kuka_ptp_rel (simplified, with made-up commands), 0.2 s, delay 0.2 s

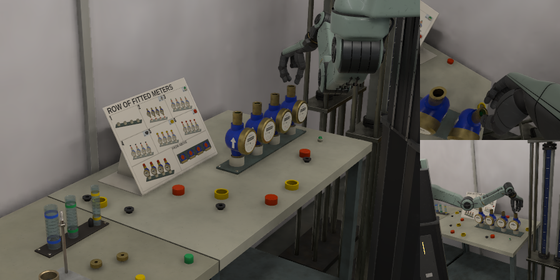R joints 103 58 57 27 -88 -42, 10 -767 227, 1 -2 -100, 57 -82 2, 26, tips 20 32 149, 31 78 150, 8 77 150, -14 49 75. Torso joints 650. Base. Camera 752 1593 941, -17 -92 -37, -98 18 0

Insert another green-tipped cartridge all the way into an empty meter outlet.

PTP_REL {A1 0.01, A2 0.02, A3 0.11, A4 0.00, A5 -0.11, A6 0.05}
GRIP(24.6)
SET_ring({ring_x 0.0, ring_y 0.0, ring_z 1.5})
